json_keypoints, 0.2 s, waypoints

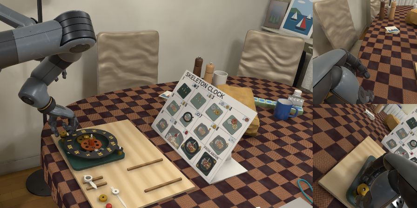R 399 -97 67, 2 -2 -100, 100 0 2, 31, tips 16 23 123, 26 70 125, 6 71 125, -13 41 66. L 496 168 175, 18 -51 -84, -87 -48 11, 13, tips 16 -26 123, 25 -67 125, 6 -43 74, -13 -40 67. Base. Camera -12 -1092 736, 59 68 -44, 79 -61 11
{"right": {"points": [397.0, -95.1, 186.5, 374.0, -97.4, 66.0, 424.7, -97.3, 67.0], "thumb": [16.5, 23.5, 123.3], "index": [25.6, 70.2, 124.9], "middle": [5.6, 71.0, 124.9], "ring": [-13.1, 40.5, 66.3]}, "left": {"points": [474.7, 228.5, 276.3, 481.6, 159.6, 176.9, 510.3, 175.5, 173.4], "thumb": [16.3, -25.6, 123.4], "index": [25.3, -66.9, 125.0], "middle": [5.6, -43.3, 74.4], "ring": [-13.1, -40.3, 66.7]}, "base": [0.0, 0.0, 0.000]}

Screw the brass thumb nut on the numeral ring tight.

{"right": {"points": [397.4, -96.4, 186.4, 376.3, -110.1, 66.3, 421.3, -87.1, 66.4], "thumb": [16.6, 23.3, 123.3], "index": [25.3, 70.4, 124.1], "middle": [5.6, 70.2, 124.9], "ring": [-13.3, 40.7, 66.4]}, "left": {"points": [474.6, 228.4, 276.4, 481.3, 159.4, 177.0, 510.5, 175.6, 173.5], "thumb": [16.4, -25.5, 123.5], "index": [24.7, -67.0, 125.0], "middle": [5.6, -43.3, 74.5], "ring": [-13.1, -40.3, 66.8]}, "base": [-0.2, 0.0, 0.000]}
